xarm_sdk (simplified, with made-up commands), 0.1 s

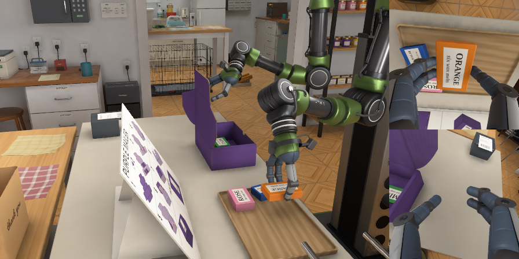R 509 -240 161, 79 8 -61, 31 -91 27, 44, tips 0 -32 146, 12 30 147, -12 30 147. L 490 400 81, 1 0 -100, 2 100 0, 53, tips 0 35 145, 12 -35 146, -12 -35 146. Base. Camera 876 1119 545, -20 -91 -36, -98 22 -1
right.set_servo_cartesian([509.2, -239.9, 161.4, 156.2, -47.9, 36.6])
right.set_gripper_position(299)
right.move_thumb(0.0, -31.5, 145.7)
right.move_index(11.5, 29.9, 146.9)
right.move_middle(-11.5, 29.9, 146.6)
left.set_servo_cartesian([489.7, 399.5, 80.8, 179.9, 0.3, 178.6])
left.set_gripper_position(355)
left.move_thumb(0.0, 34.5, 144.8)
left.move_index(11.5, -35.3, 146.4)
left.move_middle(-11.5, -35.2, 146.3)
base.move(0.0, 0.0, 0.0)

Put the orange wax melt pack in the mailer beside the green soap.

right.set_servo_cartesian([509.1, -239.8, 161.5, 156.3, -47.8, 36.6])
right.set_gripper_position(301)
right.move_thumb(0.0, -31.4, 145.8)
right.move_index(11.5, 29.2, 146.8)
right.move_middle(-11.5, 29.2, 146.5)
left.set_servo_cartesian([489.2, 399.7, 84.6, 180.0, 0.1, 178.6])
left.set_gripper_position(254)
left.move_thumb(0.0, 19.5, 142.0)
left.move_index(11.5, -22.5, 144.5)
left.move_middle(-11.5, -22.4, 144.3)
base.move(0.2, 0.0, 0.0)
